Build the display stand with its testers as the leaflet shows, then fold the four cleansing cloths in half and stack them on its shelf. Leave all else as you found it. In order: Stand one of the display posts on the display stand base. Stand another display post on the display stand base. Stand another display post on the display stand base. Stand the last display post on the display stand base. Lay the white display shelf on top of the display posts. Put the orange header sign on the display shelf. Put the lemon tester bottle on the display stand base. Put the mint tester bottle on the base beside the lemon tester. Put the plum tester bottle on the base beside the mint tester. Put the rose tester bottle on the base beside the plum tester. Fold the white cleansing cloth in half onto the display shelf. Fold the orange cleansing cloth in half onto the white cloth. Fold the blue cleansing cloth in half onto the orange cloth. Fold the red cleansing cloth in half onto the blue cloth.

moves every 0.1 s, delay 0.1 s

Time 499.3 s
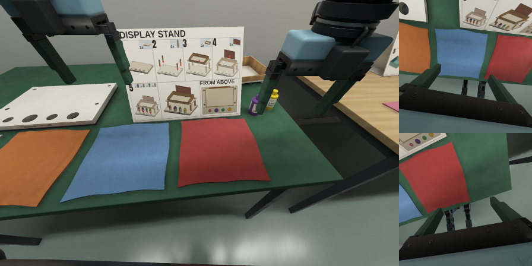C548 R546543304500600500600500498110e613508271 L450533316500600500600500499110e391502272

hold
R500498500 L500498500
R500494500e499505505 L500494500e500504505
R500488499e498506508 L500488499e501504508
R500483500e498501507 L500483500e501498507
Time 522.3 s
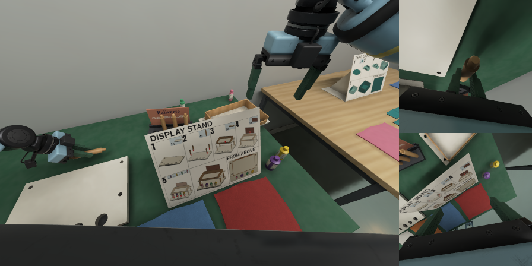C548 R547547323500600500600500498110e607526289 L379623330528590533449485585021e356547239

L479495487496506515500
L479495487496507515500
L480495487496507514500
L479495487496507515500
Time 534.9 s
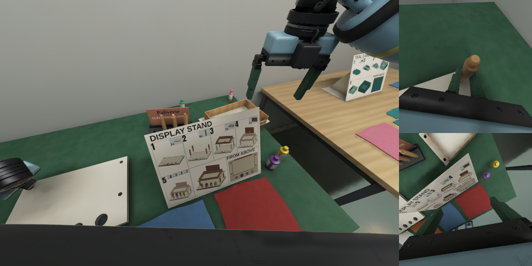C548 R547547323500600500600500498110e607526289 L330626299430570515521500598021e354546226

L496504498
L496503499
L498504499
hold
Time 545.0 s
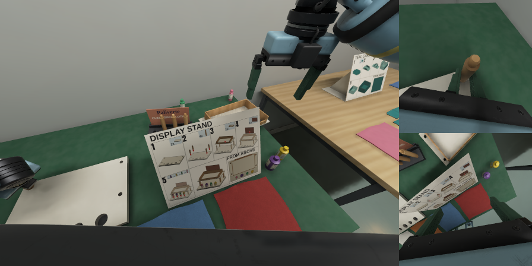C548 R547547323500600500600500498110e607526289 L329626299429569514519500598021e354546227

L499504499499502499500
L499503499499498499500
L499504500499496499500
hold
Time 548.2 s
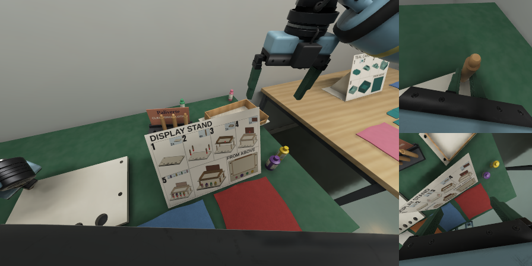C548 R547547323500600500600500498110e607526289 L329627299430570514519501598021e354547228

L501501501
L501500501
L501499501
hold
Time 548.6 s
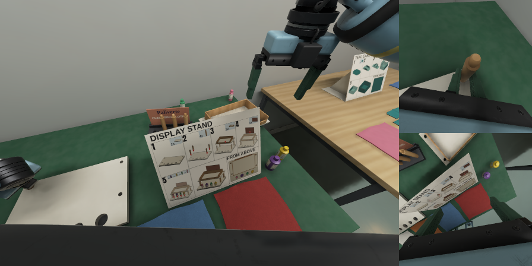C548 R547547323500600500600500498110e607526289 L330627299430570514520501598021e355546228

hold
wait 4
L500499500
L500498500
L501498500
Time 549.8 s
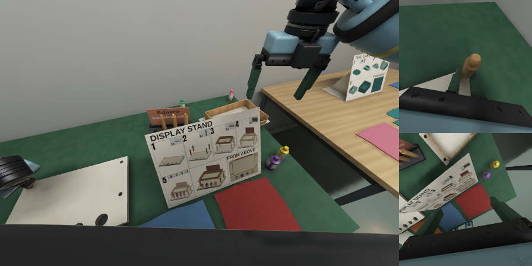C548 R547547323500600500600500498110e607526289 L330626300430570514520501598021e354546227

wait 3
L501496500
L501492500
L500490500
L500490499
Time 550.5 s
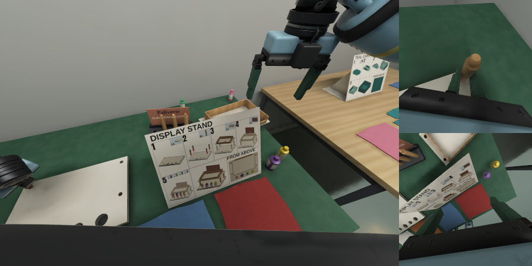C548 R547547323500600500600500498110e607526289 L330623300430570514520501598021e354546226

L500493499
L500497500
L500501500
L500503500
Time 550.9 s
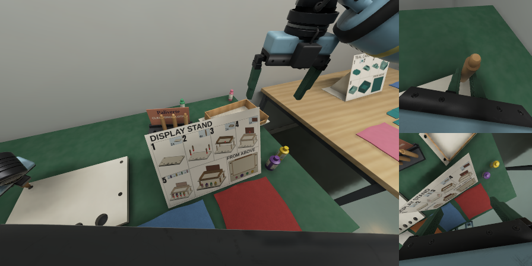C548 R547547323500600500600500498110e607526289 L330621300430570514520500598021e354545225

L500505500
L500505500
L500505500
L500505500
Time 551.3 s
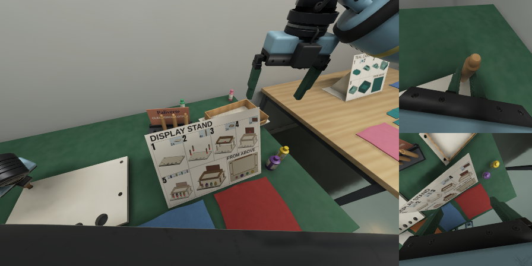C548 R547547323500600500600500498110e607526289 L330623300430570514520500598021e354546226

L500505499
L500504499
L500505500
L500504501
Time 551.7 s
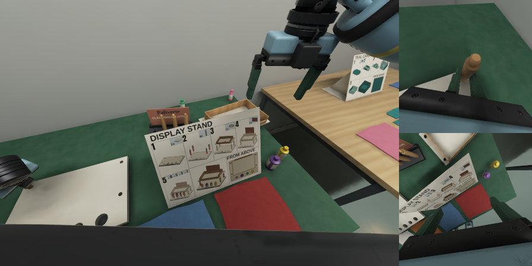C548 R547547323500600500600500498110e607526289 L330625299430570514520500598021e354546227

L500503500
L500503500
L500503500
L500502500
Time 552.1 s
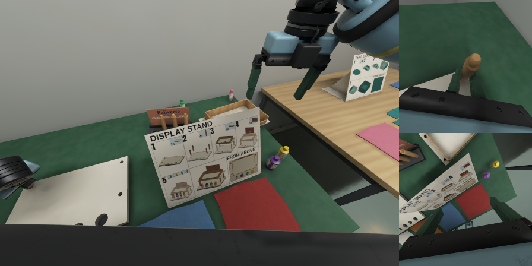C548 R547547323500600500600500498110e607526289 L330626299430570514520500598021e354546227

L501501500
hold
hold
hold
L500503500
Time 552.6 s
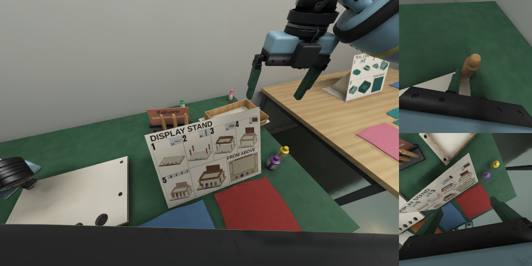C548 R547547323500600500600500498110e607526289 L330627299430570514520500598021e355546228

L500506500
L500508500
L500510500
L500512500
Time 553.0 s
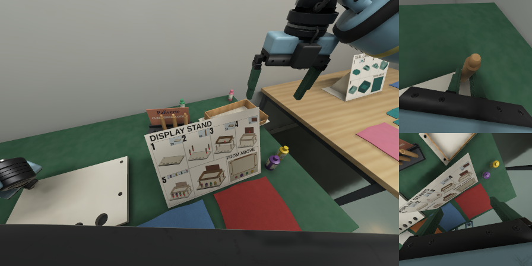C547 R547547323500600500600500498110e607526289 L329627300429569514520500598021e354547229

L500512500
L500511500
L500511500
L500512500
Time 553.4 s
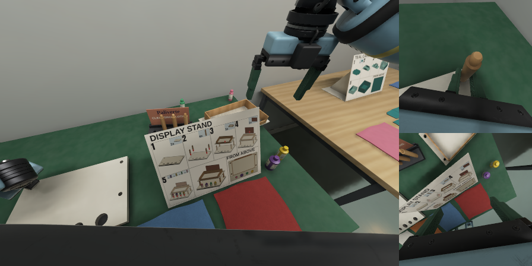C547 R547547323500600500600500498110e607526289 L329628300429569514520500598021e354547229

hold
L499511501
L499511501
L500511501
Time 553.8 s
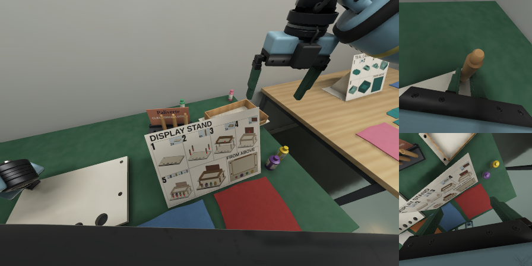C547 R547547323500600500600500498110e607526289 L329629300429569514519500598021e354547230

L500511500
L500512500
hold
L500510501
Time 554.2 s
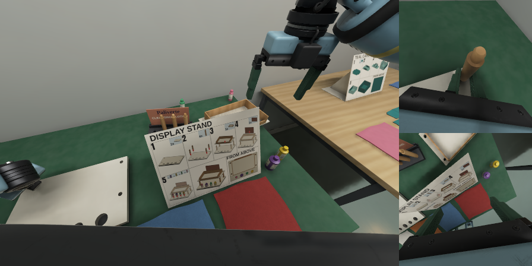C547 R547547323500600500600500498110e607526289 L329630300429569514520500598021e354548230

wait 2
L500507501
L500505500
L500503500
L500501501
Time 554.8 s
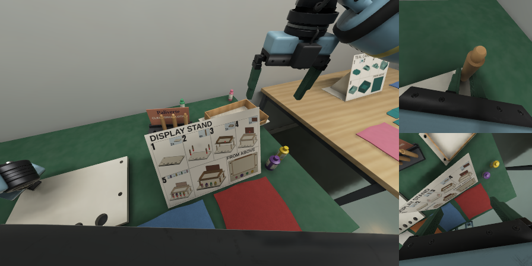C548 R547547323500600500600500498110e607526289 L330630299430570514520500598021e355548230

L500500501
L500499501
L500497500
hold
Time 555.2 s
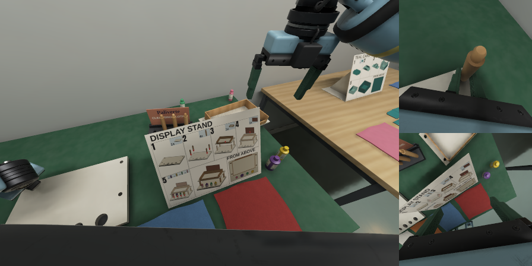C548 R547547323500600500600500498110e607526289 L330630299430570514520501598021e355547229

L500497500
hold
hold
hold
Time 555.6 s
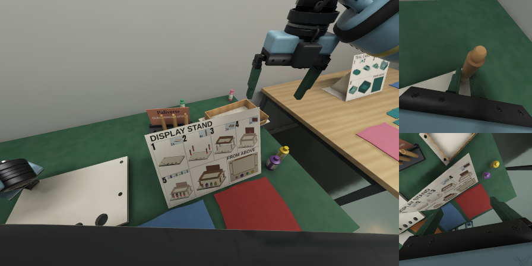C548 R547547323500600500600500498110e607526289 L330629299430570514520500598021e355547229

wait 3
L500501500
L500503500
L500504500
L500504500
L500503500
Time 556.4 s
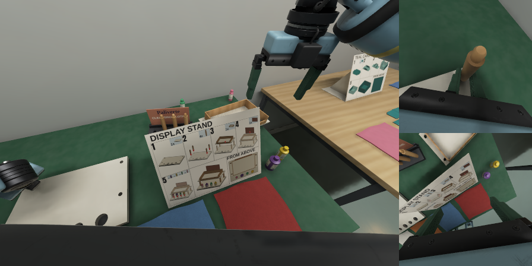C548 R547547323500600500600500498110e607526289 L330630299430570514520500598021e355547229

L500503500
hold
L500504500
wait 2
L499501500500500500500
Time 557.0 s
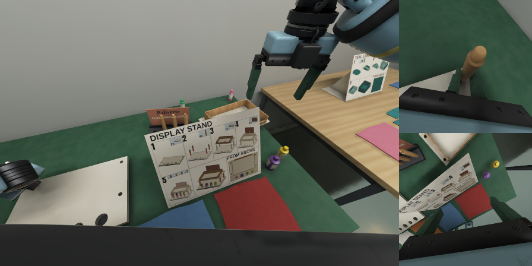C548 R547547323500600500600500498110e607526289 L330631299430570514520500598021e354548230

hold
hold
hold
L500500500
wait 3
L500500500500500500525
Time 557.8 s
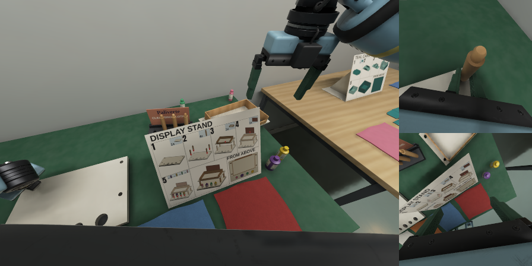C548 R547547323500600500600500498110e607526289 L330630299430570514520500598021e355547229

hold
hold
hold
R500500500
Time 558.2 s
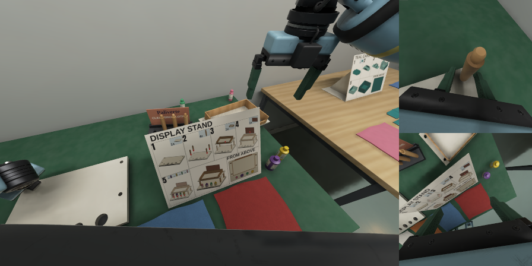C548 R547547323500600500600500498110e607526289 L330630299430570514520500598046e355547230

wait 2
L504498499
L508495499500500499500
L513489498
L517484496
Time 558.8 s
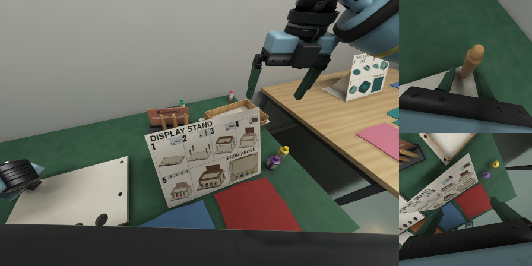C548 R547547323500600500600500498110e607526289 L333628299430570514520500598046e355547228

L519482496
L519482499499501500500
L520482503498504498500
L522483508496508495500
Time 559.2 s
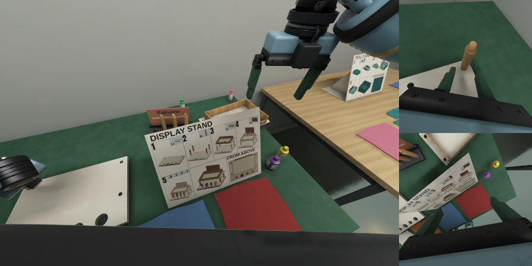C548 R547547323500600500600500498110e607526289 L341620298432571515522501597046e354545226

L524484513495511493500
L525485516494513492500
L525486517494514492500
L525485518494514492500
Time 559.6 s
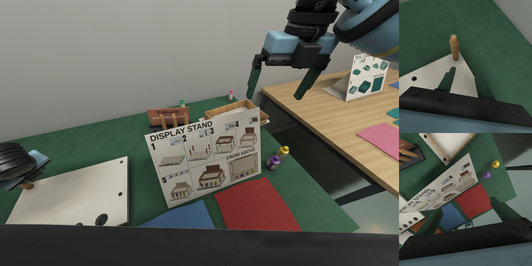C548 R547547323500600500600500498110e607526289 L352614305443580520540505592046e354544226

L526485518494514492500
L525486517494513492500
L525485517494513491500
L525485517494514491500
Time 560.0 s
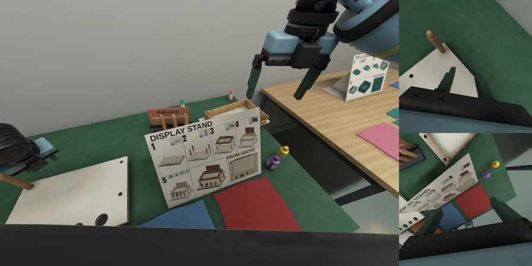C548 R547547323500600500600500498110e607526289 L363607312458588523558507581046e355545230

L525485516494514492500
L525485516494513492500
L526485517494513492500
L526487516494513492500
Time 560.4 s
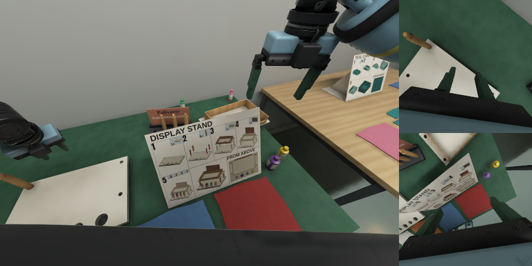C548 R547547323500600500600500498110e607526289 L374601319474594521574505567046e356545237

L526488517494514492500
L526489517494514492500
L527490518495513493500e507496525
L529491520495511494500
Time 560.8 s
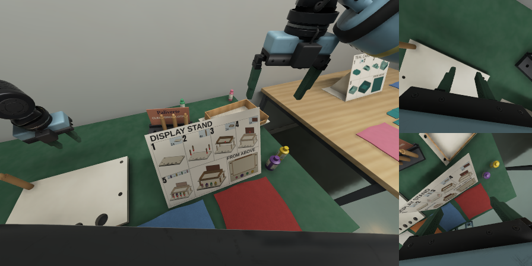C548 R547547323500600500600500498110e607526289 L385596327489598517586501550046e358545247

L534491524496509496500
L537494526496508498500
L539496528497507499500
L539499529498507499500
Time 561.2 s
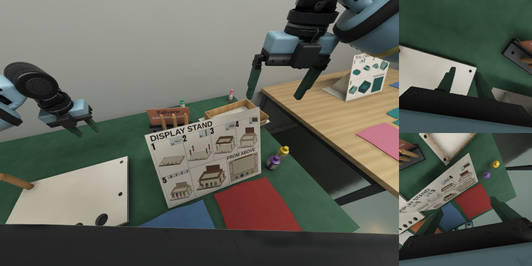C548 R547547323500600500600500498110e607526289 L401593338495599512592500539046e365544264

L539501529498507499500
L539501529497506499500e529498538
L539501529497506499500e532497537
L539500529498507499500e534498534
